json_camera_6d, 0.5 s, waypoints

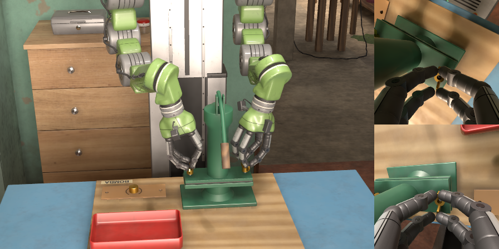R 6 99 1602, 28 87 41, -96 25 11, 1, tips 19 -6 146, 18 10 146, -18 6 145, -18 -10 146. L 158 93 1612, -24 90 37, 84 0 54, 0, tips 18 10 147, 18 -6 146, -18 -10 147, -18 7 145. Base. Camera 864, -1 -91 -40
{"right": {"position": [0.006, 0.099, 1.602], "rotation": [0.007, 0.422, -0.906, -0.961, 0.253, 0.111], "gripper": 0.001, "thumb": [0.019, -0.006, 0.146], "index": [0.018, 0.010, 0.146], "middle": [-0.018, 0.006, 0.145], "ring": [-0.018, -0.010, 0.146]}, "left": {"position": [0.158, 0.093, 1.612], "rotation": [-0.482, -0.441, 0.757, 0.844, -0.002, 0.536], "gripper": 0.000, "thumb": [0.018, 0.010, 0.147], "index": [0.018, -0.006, 0.146], "middle": [-0.018, -0.010, 0.147], "ring": [-0.018, 0.007, 0.145]}, "base": [0.000, 0.000, 0.000]}

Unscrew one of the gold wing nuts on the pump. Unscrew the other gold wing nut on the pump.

{"right": {"position": [0.000, 0.093, 1.600], "rotation": [-0.892, 0.317, -0.323, -0.419, -0.311, 0.853], "gripper": 0.013, "thumb": [0.019, -0.015, 0.147], "index": [0.018, 0.015, 0.146], "middle": [-0.018, 0.015, 0.147], "ring": [-0.018, -0.015, 0.146]}, "left": {"position": [0.165, 0.086, 1.611], "rotation": [0.573, -0.203, 0.794, 0.793, 0.382, -0.474], "gripper": 0.014, "thumb": [0.018, 0.015, 0.147], "index": [0.018, -0.014, 0.147], "middle": [-0.018, -0.016, 0.147], "ring": [-0.018, 0.014, 0.147]}, "base": [0.000, 0.000, 0.000]}
